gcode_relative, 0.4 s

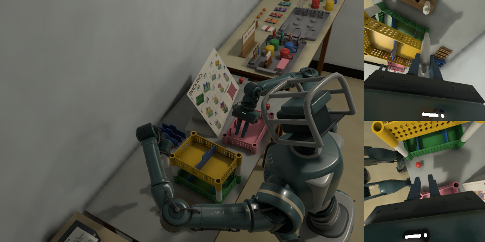R 338 -173 166, 5 49 -87, 99 -10 0, 20. L 521 148 278, 4 -36 -93, 99 13 -1, 23. Base. Camera -75 789 1291, 43 -57 -70, -85 -52 -10

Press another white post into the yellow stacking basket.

T2 G91 G1 X8.0 Y-27.9 Z11.1 A0.1 B0.2 C0.8 S0.0
